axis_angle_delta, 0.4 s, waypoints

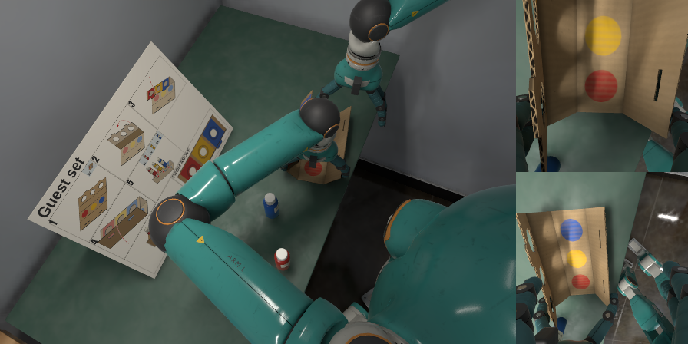R 435 -107 134, -6 8 -99, -75 -66 -1, 126, tips 0 -75 145, 12 73 147, -12 74 147. L 406 10 42, 5 -5 -100, -75 -66 0, 126, tips 0 75 144, 12 -68 147, -12 -67 146. Base. Camera 138 277 828, 39 -18 -90, -57 -82 -8

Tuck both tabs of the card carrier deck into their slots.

right position: 0.0 0.0 -0.8; index: 0.0 0.0 0.0; middle: 0.0 0.0 0.0
left position: 0.1 0.1 -0.6; rotation: 0.71 -0.70 -0.01 1.8; gripper: 10.7; thumb: 0.0 -1.4 0.6; index: 0.0 0.4 0.2; middle: 0.0 1.0 0.4
base: 0.0 0.0 0.0
